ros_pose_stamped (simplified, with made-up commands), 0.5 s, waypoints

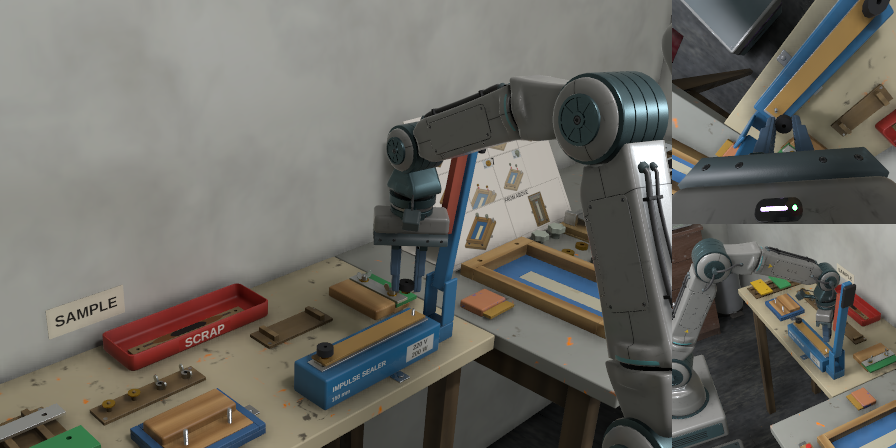R 561 -55 119, 1 -1 -100, 60 80 0, 23. Camera -312 742 727, 73 -55 -40, -59 -81 3
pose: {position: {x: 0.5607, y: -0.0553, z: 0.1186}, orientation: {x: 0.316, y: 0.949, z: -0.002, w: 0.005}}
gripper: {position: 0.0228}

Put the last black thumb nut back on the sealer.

pose: {position: {x: 0.5502, y: -0.0651, z: 0.1165}, orientation: {x: 0.317, y: 0.948, z: -0.004, w: 0.003}}
gripper: {position: 0.0005}
